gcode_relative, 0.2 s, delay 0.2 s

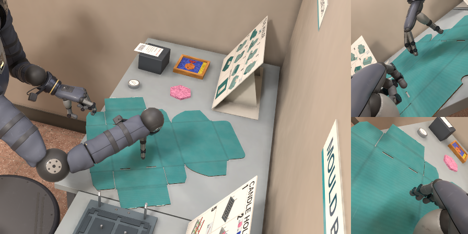R 577 -169 813, 0 0 -100, 14 99 0, 96, tips 15 -12 123, 21 106 124, 4 106 125, -13 107 122, -28 104 102. L 382 -16 818, 40 -13 -91, -86 28 -42, 35, tips 16 -13 111, 15 -82 112, 6 -44 74, -10 -41 66, -22 -39 59. Base. Camera 375 -1282 1838, 21 76 -62, 98 -18 11

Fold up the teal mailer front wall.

T1 G91 G1 X0.5 Y-0.9 Z-23.9
T2 G91 G1 X1.1 Y-0.5 Z-10.0 A0.0 B0.0 C0.0 S35.5
